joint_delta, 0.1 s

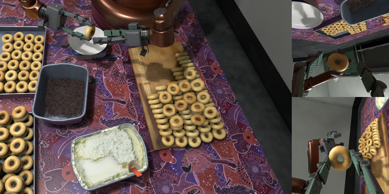R joints 25 24 -16 85 116 -70 -39, 519 -14 316, 0 100 0, 43 0 -91, 53. L joints 12 5 4 111 72 -81 73, 519 57 317, 17 -92 -36, 91 0 42, 92. Torso joints 22. Camera 1180 417 1141, -50 -9 -86, -39 91 13

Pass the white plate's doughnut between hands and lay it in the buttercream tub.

R500500500500500500500499 L499494492503491504504500
